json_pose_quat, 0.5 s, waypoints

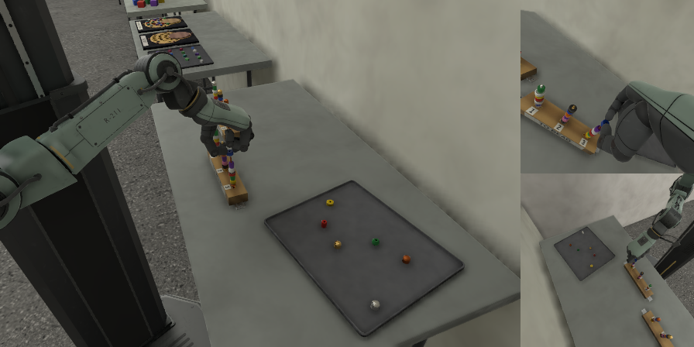R 80 349 126, 1 3 -100, 40 92 3, 3, tips 23 39 129, 24 68 131, 8 54 76, -13 52 67. Base. Camera 635 -65 594, -59 53 -61, 69 73 -3
{"arm": {"position": [0.080, 0.349, 0.126], "rotation": [0.001, 0.204, 0.979, 0.013], "gripper": 0.003, "thumb": [0.023, 0.039, 0.129], "index": [0.024, 0.068, 0.131], "middle": [0.008, 0.054, 0.076], "ring": [-0.013, 0.052, 0.067]}, "base": [0.000, 0.000, 0.000]}

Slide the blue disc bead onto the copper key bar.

{"arm": {"position": [0.080, 0.349, 0.110], "rotation": [0.000, 0.204, 0.979, 0.013], "gripper": 0.000, "thumb": [0.023, 0.042, 0.127], "index": [0.025, 0.065, 0.130], "ring": [-0.014, 0.051, 0.067]}}
